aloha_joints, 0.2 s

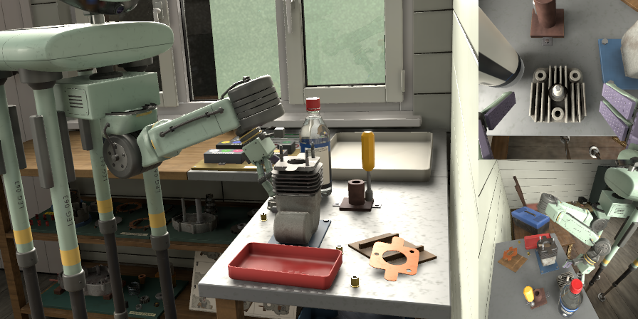R joints -6 110 -86 142 79 -95 -55, 404 342 61, 48 20 -85, 39 -92 0, 120. Torso joints 615. Base. Camera 1313 -813 536, -65 71 -26, 75 66 -8
[-0.097, 1.911, -1.503, 2.473, 1.383, -1.664, -0.955, 1.00, 0.615, 0.000, 0.000, 0.000]

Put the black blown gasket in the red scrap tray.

[-0.088, 1.945, -1.425, 2.465, 1.462, -1.682, -0.970, 1.00, 0.614, 0.000, 0.000, 0.000]
